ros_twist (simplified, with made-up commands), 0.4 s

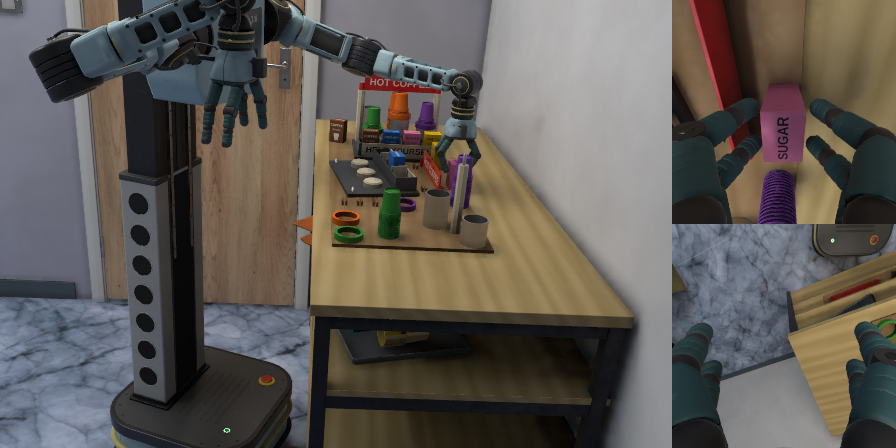R 319 -411 308, 0 0 -100, 0 100 0, 112, tips 19 -66 131, 19 66 131, -19 66 131, -19 -66 131. L 575 345 68, 0 0 -100, 94 35 0, 41, tips 19 28 131, 19 -28 131, -19 -28 131, -19 28 131. Base. Camera 857 -1428 619, -30 87 -39, 94 35 6

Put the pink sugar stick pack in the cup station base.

right_twist: {linear: {x: 0.000, y: 0.000, z: 0.000}, angular: {x: 0.00, y: 0.00, z: 0.00}}
right_gripper: {position: 0.112}
right_thumb: {thumb_x: 0.000, thumb_y: 0.000, thumb_z: 0.000}
right_index: {index_x: 0.000, index_y: 0.000, index_z: 0.000}
right_middle: {middle_x: 0.000, middle_y: 0.000, middle_z: 0.000}
right_ring: {ring_x: 0.000, ring_y: 0.000, ring_z: 0.000}
left_twist: {linear: {x: 0.000, y: 0.000, z: 0.000}, angular: {x: 0.00, y: 0.00, z: 0.00}}
left_gripper: {position: 0.029}
left_thumb: {thumb_x: 0.000, thumb_y: -0.015, thumb_z: 0.000}
left_index: {index_x: 0.000, index_y: 0.014, index_z: 0.000}
left_middle: {middle_x: 0.000, middle_y: 0.014, middle_z: 0.000}
left_ring: {ring_x: 0.000, ring_y: -0.012, ring_z: 0.000}
cmd_vel: {linear: {x: 0.000, y: 0.000}, angular: {z: 0.000}}
